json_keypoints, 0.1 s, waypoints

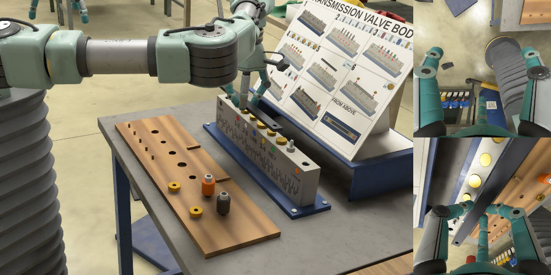R 511 -434 155, -1 -1 -100, -88 47 1, 21, tips 0 -25 146, 12 10 143, -12 10 143. L 439 109 281, 0 0 -100, 0 -100 0, 142, tips 0 82 147, 71 -41 147, -71 -41 147. Base. Camera -412 -1007 644, 71 52 -48, 61 -79 4
{"right": {"points": [512.2, -433.1, 275.2, 528.8, -443.4, 155.1, 492.3, -424.1, 155.4], "thumb": [0.0, -25.2, 146.2], "index": [11.8, 10.1, 143.2], "middle": [-11.5, 10.2, 143.2]}, "left": {"points": [439.3, 109.2, 400.6, 439.2, 28.4, 280.4, 439.0, 190.5, 280.8], "thumb": [0.0, 82.0, 146.6], "index": [71.1, -41.1, 146.5], "middle": [-71.1, -41.1, 146.5]}, "base": [0.0, 0.0, 0.000]}

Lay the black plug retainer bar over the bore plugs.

{"right": {"points": [523.5, -476.7, 273.2, 535.6, -483.3, 153.2, 511.2, -470.4, 153.3], "thumb": [0.0, -15.2, 142.2], "index": [8.5, 4.9, 140.7], "middle": [-8.2, 4.9, 140.7]}, "left": {"points": [439.1, 110.0, 400.6, 439.1, 29.0, 280.5, 438.9, 191.1, 280.7]}}
